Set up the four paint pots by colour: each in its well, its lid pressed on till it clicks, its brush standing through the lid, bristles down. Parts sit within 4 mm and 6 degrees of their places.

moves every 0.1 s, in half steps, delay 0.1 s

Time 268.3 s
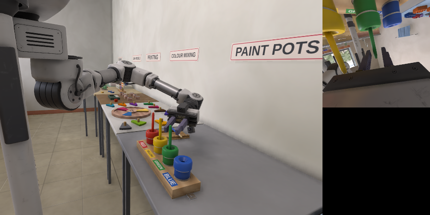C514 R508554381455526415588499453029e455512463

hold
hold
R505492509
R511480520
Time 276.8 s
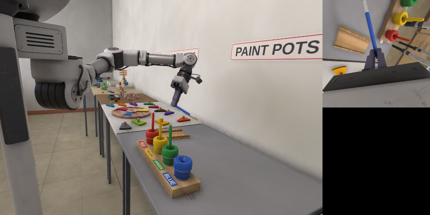C514 R514548445469588464468454417008e443495462

R501488429492468525500
R501486431493470527500
R499486431495472530500
R499486433495476532500
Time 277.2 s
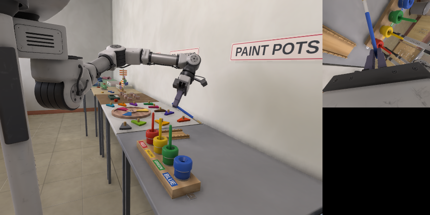C514 R514545430463580453495448415008e447493461

R499486435494476534500
R501484435496478534500
R499484435498480534500
R499484433498482536500
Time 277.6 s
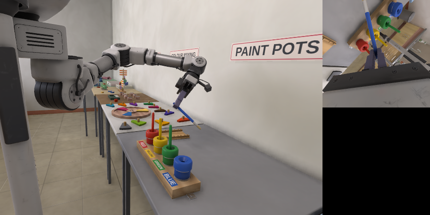C514 R514542417454569444521447418008e453492458

R499486435500484536500e534518493
R499486433500486536500
R499484431502486537500
R501484429502482537500e533502485
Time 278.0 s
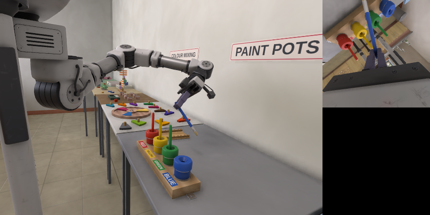C514 R514540404444556439542455421008e460494456

R502484427502480535500e525516494
R502486427503478533500e516518499
R504484426503476533500e512520502
R504484424503474531500e508520503
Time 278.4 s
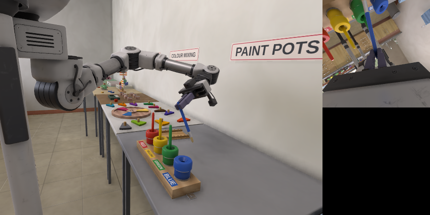C514 R514536389441543432562470428008e464497455

R504484424501472531500
R506486426501472529500
R506486428503472529500
R505490434504474527500e502502500
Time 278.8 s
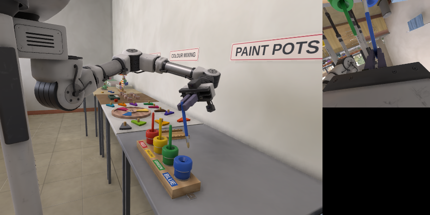C514 R515533374447532422579486441008e465497454

R505492444502478523500e501518506
R505496460499484516500e501520506
R504498474500490510500e502510502
R502500486e500500500
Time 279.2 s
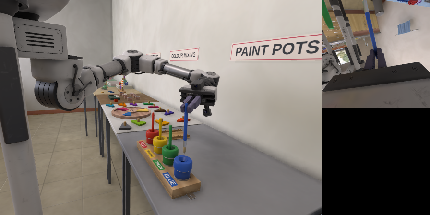C514 R516532364453527416587498451008e465500455

hold
hold
hold
R498510500
R498522498
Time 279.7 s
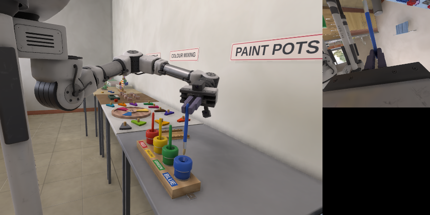C514 R516532362454526415588500453008e465500455

R498532498
R500534500
R500534500
R500536500
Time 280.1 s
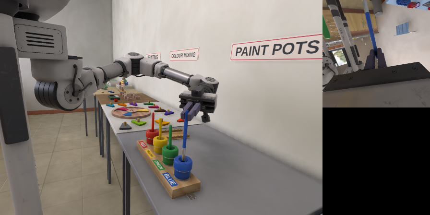C514 R516538362454526415588500453008e466504455

R500546500
R500556500
R500556500
R500550500
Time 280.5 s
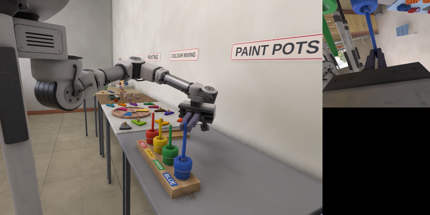C514 R516548362454526415588500453008e468509456

R500536500
R500528500
R502512500
hold
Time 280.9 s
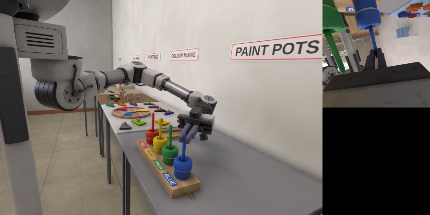C514 R516554362454526415588500453008e469512456

hold
R500504500500498500521
hold
hold
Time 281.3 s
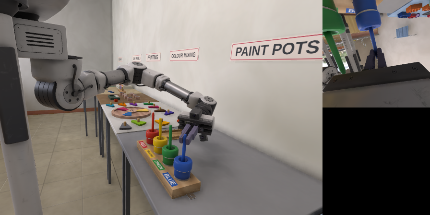C514 R516555362455526414588500453013e469513456

hold
hold
hold
hold
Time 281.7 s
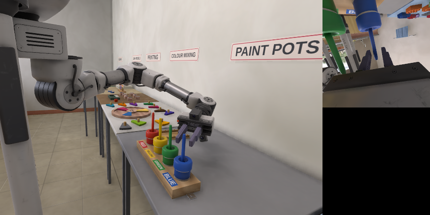C514 R516555362455526414588500453029e469513456

hold
R505492509
R509484518
R516470529
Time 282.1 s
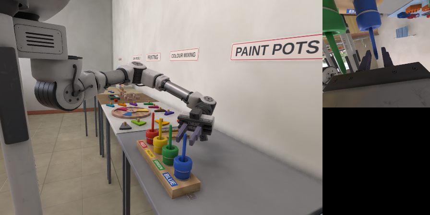C514 R517554364455526415588500453029e468512456

R520458536e496474497
R522438540
R518424535
R516424529
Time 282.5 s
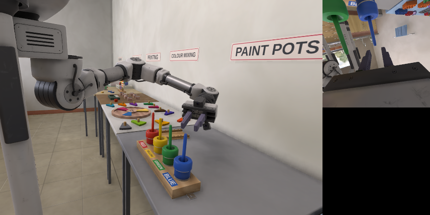C514 R521542371455526414589500454029e467506456

R513434522
R508450515
R504466511
hold
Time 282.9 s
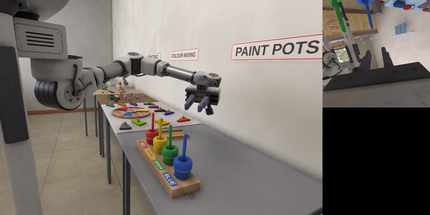C514 R523531375455526415588500453029e466501455

R502496502
hold
hold
hold
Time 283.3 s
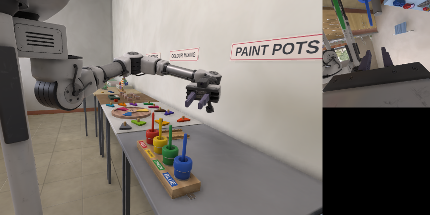C514 R523531375455526414588500453029e466501455

hold
hold
hold
hold
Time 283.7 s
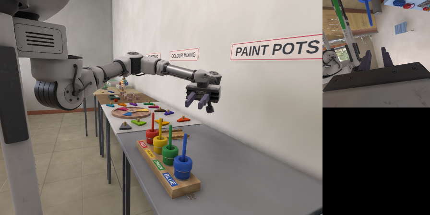C514 R523531375455526414588500453029e466501455

done
